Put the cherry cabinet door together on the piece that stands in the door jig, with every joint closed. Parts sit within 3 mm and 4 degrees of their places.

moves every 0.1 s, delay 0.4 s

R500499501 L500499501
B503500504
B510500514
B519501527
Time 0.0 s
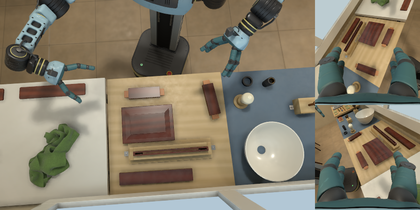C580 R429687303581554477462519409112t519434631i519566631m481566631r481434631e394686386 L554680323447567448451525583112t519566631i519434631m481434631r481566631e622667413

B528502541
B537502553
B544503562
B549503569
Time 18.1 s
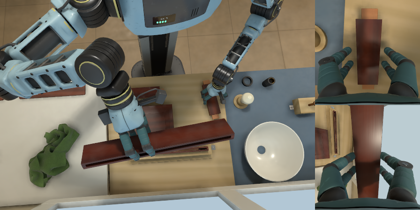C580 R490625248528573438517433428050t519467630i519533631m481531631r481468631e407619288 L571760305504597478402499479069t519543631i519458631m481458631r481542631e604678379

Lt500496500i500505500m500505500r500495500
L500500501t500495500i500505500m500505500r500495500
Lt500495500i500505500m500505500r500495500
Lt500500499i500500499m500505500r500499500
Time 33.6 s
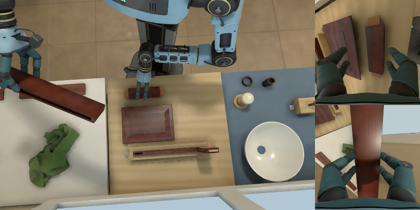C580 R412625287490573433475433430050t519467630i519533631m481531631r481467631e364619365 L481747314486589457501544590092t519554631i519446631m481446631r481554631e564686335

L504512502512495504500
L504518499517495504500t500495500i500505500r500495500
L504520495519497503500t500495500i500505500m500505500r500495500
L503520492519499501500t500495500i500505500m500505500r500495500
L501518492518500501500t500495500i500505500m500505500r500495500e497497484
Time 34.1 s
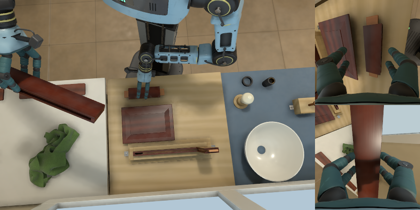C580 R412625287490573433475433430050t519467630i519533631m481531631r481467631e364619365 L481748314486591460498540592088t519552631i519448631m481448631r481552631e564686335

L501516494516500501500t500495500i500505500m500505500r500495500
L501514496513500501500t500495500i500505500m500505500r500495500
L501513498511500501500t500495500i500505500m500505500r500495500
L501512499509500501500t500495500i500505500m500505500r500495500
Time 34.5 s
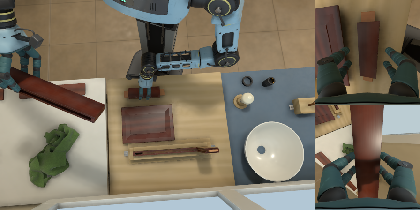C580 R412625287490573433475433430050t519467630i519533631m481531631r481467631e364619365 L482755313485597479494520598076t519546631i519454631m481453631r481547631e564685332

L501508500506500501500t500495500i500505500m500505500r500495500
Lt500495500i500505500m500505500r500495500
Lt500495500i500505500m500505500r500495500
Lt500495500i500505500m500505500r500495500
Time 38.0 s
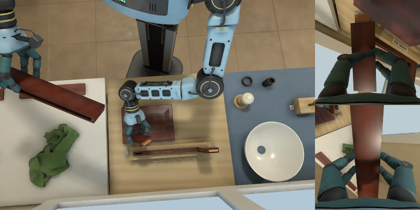C580 R412625287490573433475433430050t519467630i519533631m481531631r481467631e364619366 L478726251512557419588532536000t519518627i519506618m481459631r481523630e543669298

L501497484484508484500
L502500489489505490500
L502500495494503495500
L502500499
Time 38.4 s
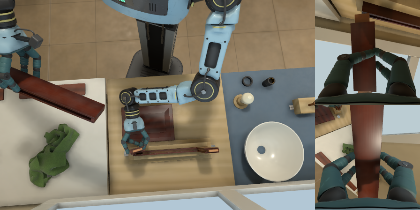C580 R412625287490573433475433430050t519467630i519533631m481531631r481467631e364619366 L478721240510531405598510514000t519518627i519506618m481459631r481523630e539667296

hold
hold
hold
hold
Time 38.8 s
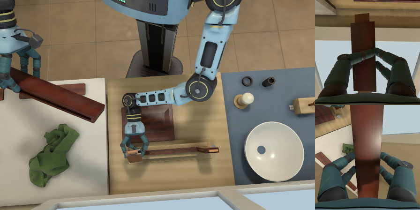C580 R412625287490573433475433430050t519467630i519533631m481531631r481467631e364619366 L478720237507518402600500507000t519518627i519506618m481459631r481523630e537668297

L502499502503501500500t499485494
L503499502505502499500
L504498502508502499500
L504497503509503499500
L504497503510503499500i500500499
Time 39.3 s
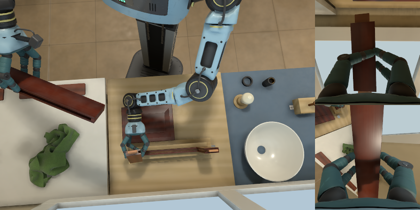C580 R412625287490573433475433430050t519467630i519533631m481531631r481467631e364619366 L478721237507518402600500507000t519518627i519506618m481459631r481523630e537667297

L504497503509504499500
L504497502509503499500e512490492
L504498502509503499500
L503500502509503499500
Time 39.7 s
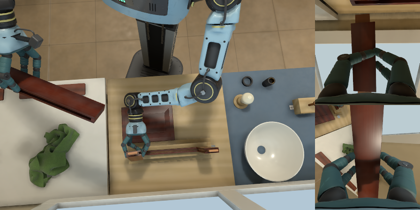C580 R412625287490573433475433430050t519467630i519533631m481531631r481467631e364619366 L479720237504528404600498504000t519518627i519506618m481459631r481523630e542665294

L503502502507503499500t500485494
L502503502
hold
L501500502
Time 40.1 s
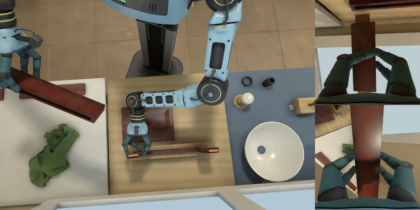C580 R412625287490573433475433430050t519467630i519533631m481531631r481467631e364619366 L480720238501538407600496499000t519518627i519506618m481459631r481523630e546663292

Lr501463480
Lr501463480
Lr501463480
L501500501m501556474r501463480
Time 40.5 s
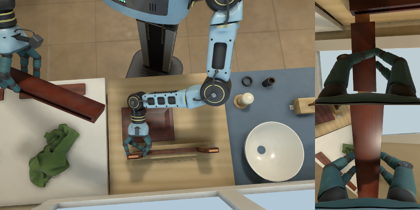C580 R412625287490573433475433430050t519467630i519533631m481531631r481467631e364619366 L480721238500541409600496498000t519518627i519506618m481459631r481524630e547662292

L502502500501500500500m501556474r501463480
L502503500m501556474r501463480
L502505500m501556474r501463480
L501506501m501556474r501463480
L501506501m501556474r501463480
L501506502m501556474r501463480
L501505501m501556474r501463480
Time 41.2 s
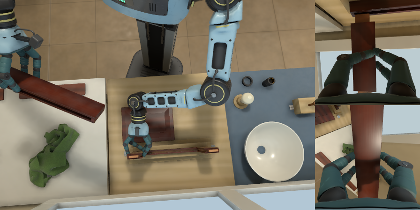C580 R412625287490573433475433430050t519467630i519533631m481531631r481467631e364619366 L480722238500542409600496498000t519518627i519506618m481459631r481524630e547662292

L501506501t500485495m501556474r501463480
L501506501m501556474r501463480
L501506501m501556474r501463480
L501506501m501556474r501463480
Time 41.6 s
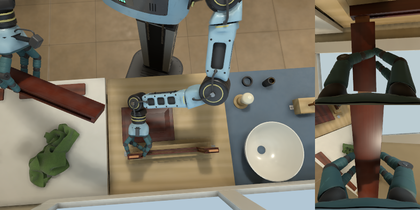C580 R412625287490573433475433430050t519467630i519533631m481531631r481467631e364619366 L480725238500542409600496497000t519518627i519506618m481459631r481524630e547663293

L501506501m501556474r501463480
L501506501m501556474r501463480
L501505501m501556474r501463480
Lm501556474r501463480
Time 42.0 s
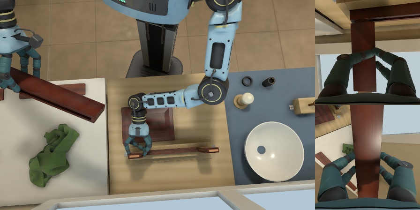C580 R412625287490573433475433430050t519467630i519533631m481531631r481467631e364619366 L480727238500542409600496498000t519518628i519506618m481459631r481524630e546664294

Lm501556474r501463480
L501499500m501556474r501463480
Lm501556474r501463480
hold
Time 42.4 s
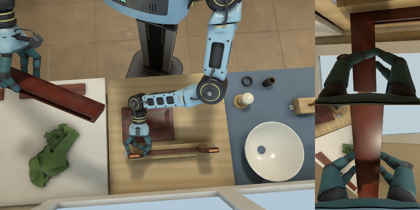C580 R412624287490573433475433430050t519467630i519533631m481531631r481467631e364619366 L480728238500542409600496498000t519518628i519506618m481459631r481523630e545665294

Lm501556474r501463480
Lm501556474r501463480
Lm501556474r501463480
L502500500t500490496m501543486r501472488
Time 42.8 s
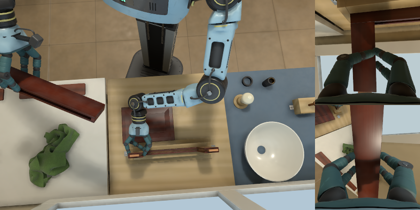C580 R412625287490573433475433430050t519467630i519533631m481531631r481467631e364619365 L480728238500542409600496497000t519518628i519506618m481459631r481524630e545665294

Lt500497499m500513499r500491498
Lt500501500i500499500m500499500r500501500
Lt500504500i500497501m500497500r500503500
Lt500508501i500492503m500496500r500505500
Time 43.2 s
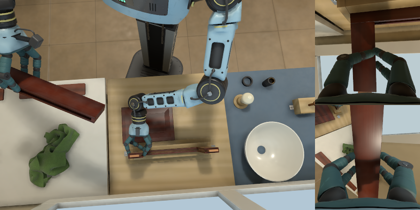C580 R412625287490573433475433430050t519467630i519533631m481531631r481467631e364619366 L480728238500542409600496497000t519518628i519506618m481459631r481524630e545665294

Lt500522503i500464512m500483500r500519501
Lt500524503i500456512m500480500r500522501
Lt500519502i500460509m500487500r500517501
Lt500510500i500474503m500499500r500508500
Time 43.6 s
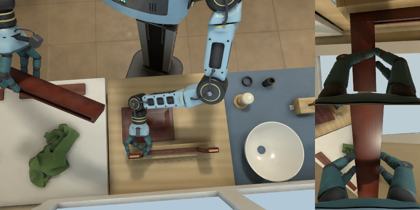C580 R412625287490573433475433430050t519467630i519533631m481531631r481467631e364619366 L480728238500542409600496497002t519521628i519503619m481455631r481527630e545665294

Li500486501m500507500
Li500493500m500510500
Li500496500m500510500
Lm500508500
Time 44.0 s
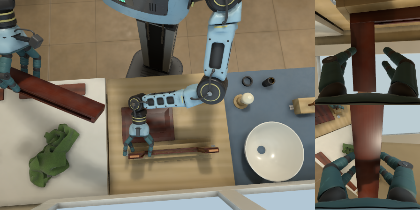C580 R412625287490573433475433430050t519467630i519533631m481531631r481467631e364619366 L480728238500542409600496497068t519545631i519461631m481439631r481546631e545665294

hold
hold
L498495510t500492500i500506500m500506500r500493500
L495491520t500487500i500511500m500511500r500489500
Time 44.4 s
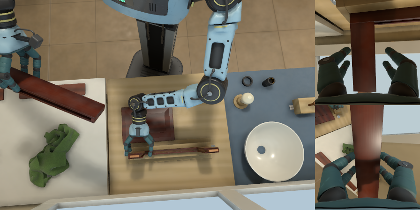C580 R412625287490573433475433430050t519467630i519533631m481531631r481467631e364619366 L480728238500542409600496497077t519547631i519454631m481450631r481547631e545665294

L494489534501502496500t500487500i500511500m500511500r500489500
L496490543502505491500t500488500i500511500m500511500r500489500
L498498550504509482500t500488500i500512500m500511500r500488500
L500507552507513475500t500488500i500512500m500512500r500488500e496500500
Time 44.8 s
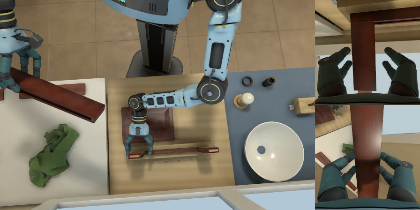C580 R412625287490573433475433430050t519467630i519533631m481531631r481467631e364619366 L479727240499542409600496497066t519540631i519458631m481456631r481542631e546665294

L502516552509517469500t500490500i500512500m500512500r500488500
L503520550510519467500t500495500i500506499m500512499r500494499
L505524549509520467500t500497500i500506499m500506499r500494499
L506526549509520467500i500503499m500502499r500498499
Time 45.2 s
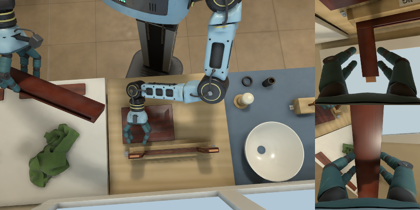C580 R412625287490573433475433430050t519467630i519533631m481531631r481467631e364619366 L478726255499546411597480488038t519525631i519471632m481469632r481529631e546666295

L507528550507520467500t500493498i500512497m500510497r500488497
L508529551506521467500t500499500i500503500m500503500r500497500
L509531551504521466500t500493498i500510497m500511497r500490497e476511513
L510531551502521467500t500503501i500497501m500498501r500503501
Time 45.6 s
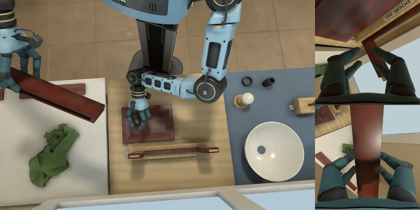C580 R412625287490573433475433430050t519467630i519533631m481531631r481467631e364619365 L479734272499556417578449465024t519519631i519479631m481479631r481521631e543667296

L511532547500519468500
L511532542499517470500i500495502m500495502
L510529530499513475500r500502501
L508525519499510482500
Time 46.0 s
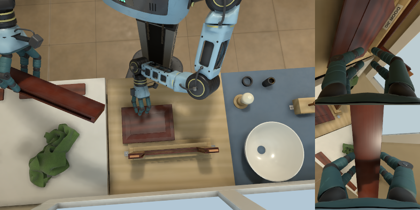C580 R412625287490573433475433430050t519467630i519533631m481531631r481467631e364619365 L481744289502560420543427446012t519514630i519486629m481486629r481514629e536670300

L506516509500506489500
hold
hold
L501501500
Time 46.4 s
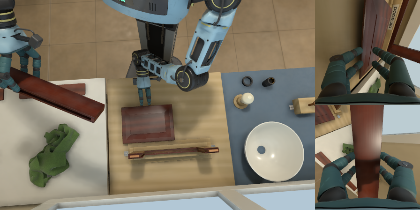C580 R412625287490573433475433430050t519467630i519533631m481531631r481467631e364619365 L484754300506557418509418443021t519518631i519482631m481482631r481518631e529676308

hold
hold
hold
L501503496e507504503
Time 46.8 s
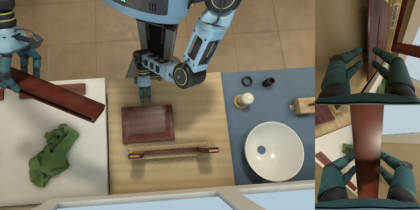C580 R412625287490573433475433430050t519467630i519533631m481531631r481467631e364619365 L485756300507558418504418443021t519518631i519481631m481482631r481518631e528676309

L502507490e511506505
L503509486
L504508484
L503505485
L503503485
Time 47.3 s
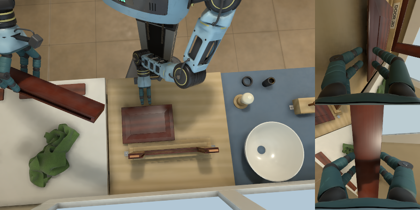C580 R412625287490573433475433430050t519467630i519533631m481531631r481467631e364619365 L485757300507558419504418443021t519518631i519481631m481482631r481518631e530677310

L502501486
L502500487
hold
L501500496
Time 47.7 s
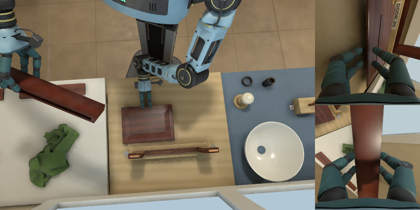C580 R412625287490573433475433430050t519467630i519533631m481531631r481467631e364619365 L485759294507558418504418443021t519518631i519481631m481482631r481518631e531678309

hold
hold
hold
Lt500495500i500505500m500505500r500496500
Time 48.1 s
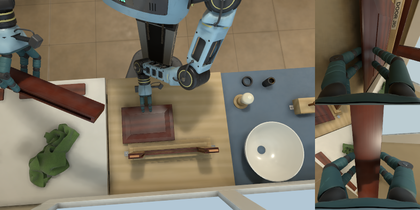C580 R412625287490573433475433430050t519467630i519533631m481531631r481467631e364619366 L486759291507558419504418443021t519518631i519481631m481482631r481518631e532677308

hold
Lt500495500i500505500m500505500r500496500
Li500505500m500505500r500496500
Lt500501500i500501500m500500499r500496500
Lt500497499i500504498m500504498r500497499
